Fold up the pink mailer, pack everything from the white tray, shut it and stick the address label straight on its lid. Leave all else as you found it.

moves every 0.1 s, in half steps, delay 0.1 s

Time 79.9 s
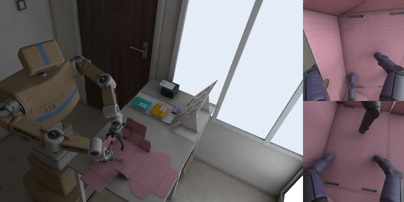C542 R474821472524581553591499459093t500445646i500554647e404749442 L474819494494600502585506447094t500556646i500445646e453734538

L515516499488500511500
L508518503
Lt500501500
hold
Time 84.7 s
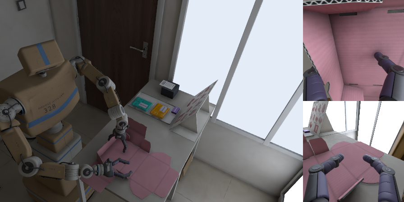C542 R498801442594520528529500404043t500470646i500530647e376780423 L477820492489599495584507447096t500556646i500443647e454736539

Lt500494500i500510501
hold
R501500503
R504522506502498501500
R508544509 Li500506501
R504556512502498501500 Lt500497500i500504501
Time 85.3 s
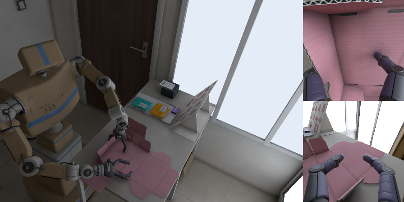C542 R499805442593520529530501405043t500470646i500530647e378780425 L477820492489599495584507447093t500555646i500445646e454736539

R503554511 Lt500498500i500502501
R495536515e506508515 L496512507t500499500i500501501
R485514520500500500500 Li500501501
R477494520502498501500 Lt500500501
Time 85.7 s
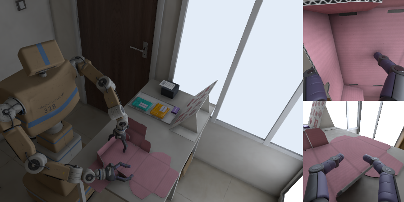C542 R499814445593520530530502405043t500470646i500530647e379783428 L477820492488599496584507447095t500555646i500443646e454736539

R475480517504496499500 Li500502501
R473474518506496500500
R470472520510494501500 Lt500501500i500502501
R466472520512490502500i500495499 Lt500501500i500504501
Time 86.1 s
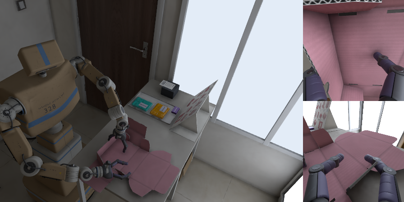C542 R494811448592519533533505406048t500470646i500534647e373784424 L477820492489599495584507447097t500554646i500441646e454736539

R461472521512484502500i500493499 Lt500498500i500508501
R458474520513478500500i500492499 Lt500496501i500512502
R453478520515472501500i500491499
R449484521516468503500i500490499 Lt500497501i500508502
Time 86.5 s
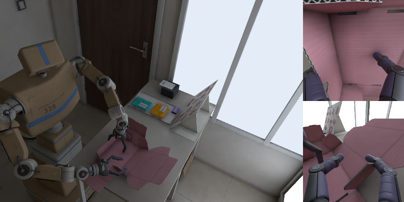C542 R487805451587516546544513411049t500470646i500535647e369783419 L477820492489599495584507446095t500554646i500443646e454736539

R448490523515466505500i500489499 Lt500499501i500506502
R449498521515468507500i500489499 Li500504501
R449504521515468507500 Lt500501500i500503501
R452510518515470507500 Li500503501
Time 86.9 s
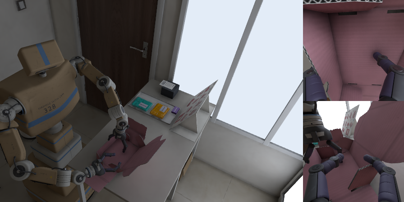C542 R476802455574512566563522426042t500470646i500528646e369778416 L477820492489599495584507446095t500554647i500443646e454736539

R461512515513474506500i500496499 Li500502501
R475510511508484507500i500499499
Ri500502500 Lt500501500
Ri500504501 Li500503501
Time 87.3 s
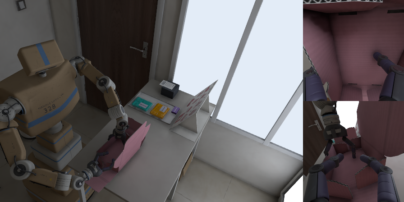C542 R469803458563509577573528437036t500470646i500522645e370776415 L477820492489599495584507446096t500554646i500441646e454736539

Ri500506501 Lt500502500
Ri500507501 Li500503501
R495510503503498503500i500508501
R491518503502496501500i500509501 Lt500503500i500502501
R490524505494496492500i500509501
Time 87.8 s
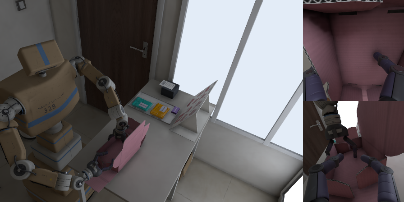C542 R469803458562508578573528438038t500470646i500524646e371776415 L477820492489599495584507446097t500555646i500441646e454736539

R496526507489498484500i500511501 Lt500504500i500502501
R500526506486500478500i500513502
R502526507484504478500i500514502 Lt500504500
R504524508488510485500i500515502 Li500504501
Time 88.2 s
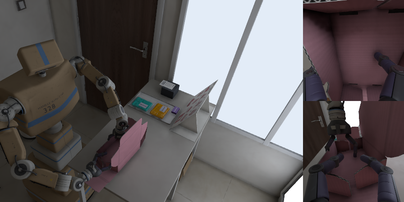C542 R468805459563506578577510437037t500470646i500524646e370778416 L476820492489599495584507446099t500556646i500440646e454736539

R506522508494514494500i500516501 Lt500504500
R504520506498510499500i500516501 Lt500505501i500505502
Ri500515501e496504501 L500508506t500505500
R500518500504502508500i500513501 L500494506t500505500i500505502
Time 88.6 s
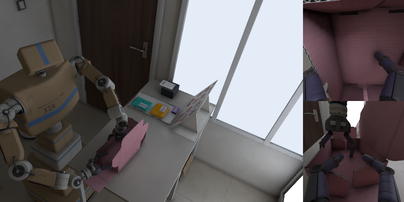C542 R469806461568505573573499431044t500470646i500530647e367781416 L476820492489599495584507446099t500557646i500441646e454736539

R500520500 L497472508
L496438507t500500499e510448514
Ri500510500 L495414509t500498500i500500499e505432516
Ri500509500 L493406508t500497500i500498499e497428514
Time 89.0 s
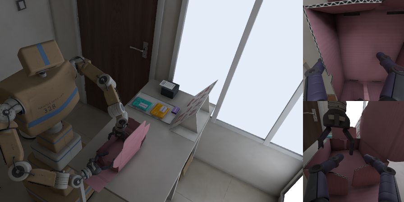C542 R469806461569505572572499431046t500469646i500532647e366781416 L476811492488599495584507447099t500561646i500445648e456727542

L494410506i500497499e492436510
Rt500503499i500498499 L494444504
Rt500506499i500491498 L497478503
Rt500510498i500486497
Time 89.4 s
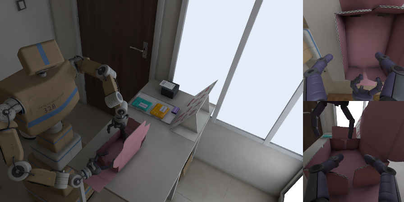C542 R469806461569505572572499431043t500470646i500530646e366781416 L475797493488599496584508447099t500558646i500443647e454718543

Rt500506499i500492498
Rt500501500i500501501
Rt500497501i500506502 L499498504
Rt500497501i500508502 L500498506
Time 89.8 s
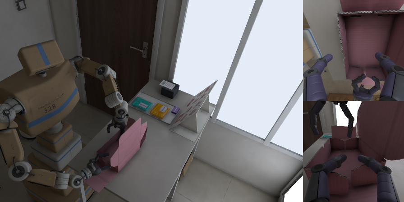C542 R469806460569506572572500431025t500476645i500518644e366781416 L475797493488599496584508447099t500558646i500443647e454718543

Rt500497501i500508502 L499500508
Ri500508502
Rt500498500i500508502
Rt500498500 L499498504
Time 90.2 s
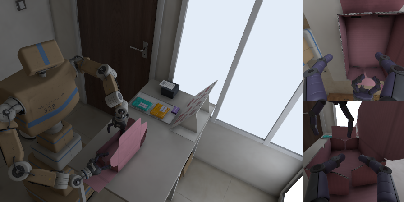C542 R469806460569505572572501431031t500473646i500520645e366781416 L475797494488599496584508447099t500558646i500443647e455718544

Ri500508501
hold
Ri500508501
L502496507498504499500t500490500i500509500
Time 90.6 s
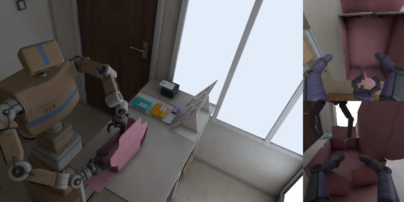C542 R469806461569506572572501431032t500471646i500520645e366781416 L475797494488599496584508447099t500558646i500443647e455718544

R498516499t500499500 L512490515497516495500t500487500i500512500
L523480527495532490500i500512500
L533472541492548485500t500494500i500512500
L540466549490558480500t500497500i500512500
